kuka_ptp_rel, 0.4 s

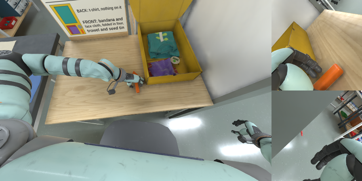R joints -41 37 28 128 50 -60 44, 231 -503 723, -1 0 -100, 88 -47 -1, 30, tips 13 18 105, 18 61 106, 3 61 106. L joints 70 60 -78 127 64 -39 28, 388 41 799, 4 -15 -99, -27 95 -16, 36, tips 13 -15 104, 18 -64 105, 3 -63 105. Torso joints 178. Base. Head 7 55. Camera 166 8 1269, 38 7 -92, 11 -99 -2

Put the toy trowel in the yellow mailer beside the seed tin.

R: GRIP(30.4)
L: PTP_REL {A1 -0.13, A2 -0.12, A3 -0.06, A4 -0.22, A5 -0.11, A6 0.13, A7 -0.16}
L: GRIP(23.0)
L: SET_thumb({thumb_x 0.3, thumb_y -7.9, thumb_z 0.0})
L: SET_index({index_x 0.1, index_y 8.4, index_z 0.0})
L: SET_middle({middle_x 0.0, middle_y 7.7, middle_z 0.0})
